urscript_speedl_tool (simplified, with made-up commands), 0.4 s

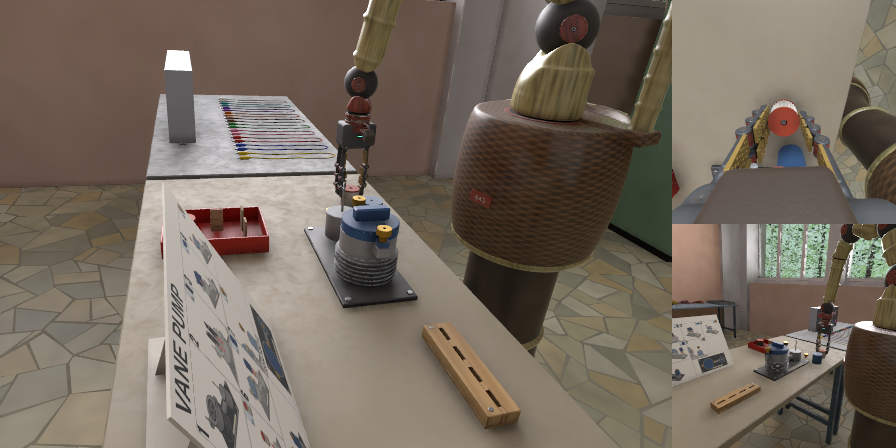R 74 466 1212, 0 100 0, 93 0 37, 45. Base. Camera 515, 3 43 90, 100 -7 0

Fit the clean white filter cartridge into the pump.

speedl(in_tool([-0.019, -0.011, -0.075, 0.00, 0.00, -0.13]), a=5)
rq_move(175)
set_base([0.000, 0.000, 0.000])
